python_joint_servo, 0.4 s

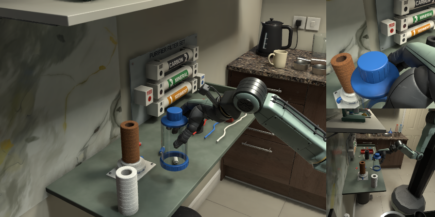R joints 5 2 122 -23 -78 77, 624 -100 166, 60 18 -78, 29 -96 0, 70, tips 19 11 149, 31 100 150, 8 101 150, -14 51 67. Torso joints 759. Camera 511 745 646, 16 -89 -42, -98 -17 0
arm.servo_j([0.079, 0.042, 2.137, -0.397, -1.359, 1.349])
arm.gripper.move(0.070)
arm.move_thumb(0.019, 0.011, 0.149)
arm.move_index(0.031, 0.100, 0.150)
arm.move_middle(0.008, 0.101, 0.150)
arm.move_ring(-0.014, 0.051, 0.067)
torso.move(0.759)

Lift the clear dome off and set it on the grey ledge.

arm.servo_j([0.035, -0.002, 2.002, -0.509, -1.249, 1.529])
arm.gripper.move(0.056)
arm.move_thumb(0.021, 0.038, 0.146)
arm.move_index(0.030, 0.087, 0.149)
arm.move_middle(0.008, 0.089, 0.148)
arm.move_ring(-0.013, 0.051, 0.068)
